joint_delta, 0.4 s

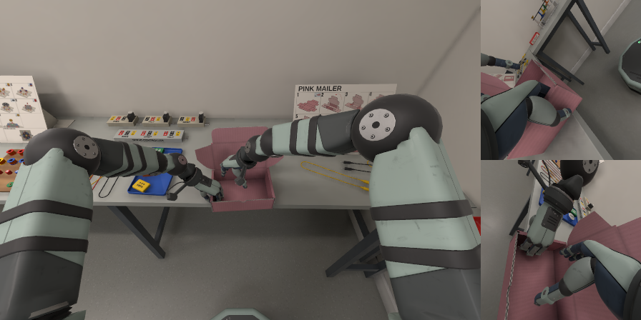R joints 123 0 32 89 7 -12 -42, 543 23 909, -6 -7 -100, 62 78 -9, 81, tips 13 -11 103, 18 84 106, 3 89 106, -10 90 102. L joints 110 15 17 83 -19 -35 -91, 508 100 825, 0 0 -100, 9 100 0, 4, tips 13 -34 103, 17 -51 105, 4 -50 104, -10 -48 100. Torso joints 713. Base. Head 0 47. Camera 134 1 1446, 68 0 -73, 0 -100 0

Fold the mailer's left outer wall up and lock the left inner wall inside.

R504577459571419539392500t500501501i500504498m500500500r500500500 L499512487499491487483496t501487495i500511496m500504498r500502499 B500500500
